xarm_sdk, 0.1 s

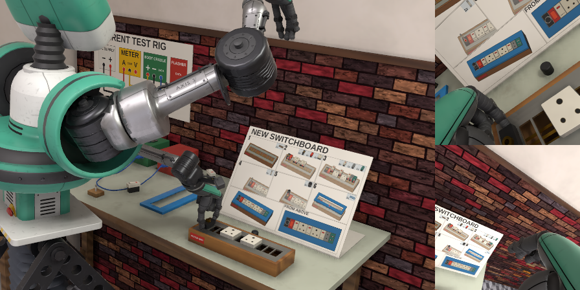R 474 -148 607, 0 0 -100, 100 0 0, 96, tips 15 -12 123, 21 106 124, 4 106 125, -13 107 122, -28 104 102. L 473 19 55, 0 1 -100, -96 -30 0, 27, tips 14 -16 124, 14 -71 125, 7 -45 63, -10 -43 56, -22 -42 51. Base. Camera -392 -1102 744, 59 75 -31, 80 -60 6
right.set_servo_cartesian([474.5, -147.7, 606.9, 180.0, -0.1, 90.0])
right.set_gripper_position(850)
right.move_thumb(14.9, -12.0, 123.1)
right.move_index(21.1, 105.6, 124.2)
right.move_middle(3.9, 106.3, 125.3)
right.move_ring(-12.6, 106.7, 121.6)
right.move_little(-28.1, 104.4, 102.2)
left.set_servo_cartesian([472.6, 19.3, 54.6, -179.8, 0.3, -72.8])
left.set_gripper_position(239)
left.move_thumb(13.7, -15.9, 124.2)
left.move_index(14.2, -70.9, 125.1)
left.move_middle(6.7, -44.9, 62.7)
left.move_ring(-10.0, -43.2, 55.6)
left.move_little(-21.8, -41.9, 51.1)
base.move(0.0, 0.0, 0.0)

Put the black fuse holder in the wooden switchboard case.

right.set_servo_cartesian([474.8, -147.5, 606.7, 180.0, -0.1, 90.0])
left.set_servo_cartesian([471.7, 19.9, 59.3, -179.9, 0.3, -72.8])
left.set_gripper_position(253)
left.move_thumb(13.8, -15.7, 124.0)
left.move_index(14.2, -73.0, 125.1)
left.move_ring(-10.2, -43.5, 55.4)
left.move_little(-21.3, -41.4, 51.8)
base.move(-0.2, 0.1, 0.0)
